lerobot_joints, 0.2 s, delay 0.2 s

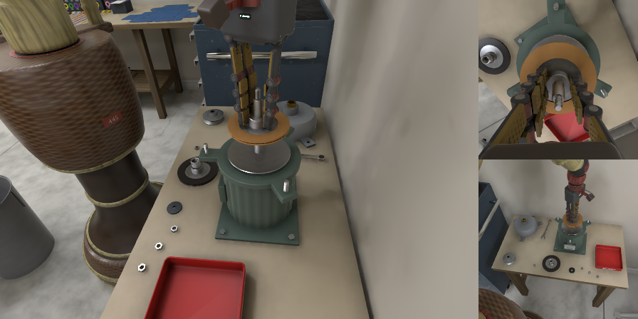R joints -1 28 25 77 0 49 -86, 688 10 964, 0 0 -100, 100 -6 0, 29. Torso joints 254. Camera 881 -316 1191, -45 60 -66, 83 55 -6
{"j1.pos": -0.7, "j2.pos": 28.2, "j3.pos": 25.4, "j4.pos": 76.9, "j5.pos": 0.1, "j6.pos": 49.2, "j7.pos": -85.7, "grip.pos": 22, "t1.pos": 254.0}

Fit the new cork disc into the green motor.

{"j1.pos": -0.8, "j2.pos": 31.3, "j3.pos": 27.4, "j4.pos": 76.4, "j5.pos": 0.1, "j6.pos": 44.3, "j7.pos": -85.7, "grip.pos": 18, "t1.pos": 254.1}
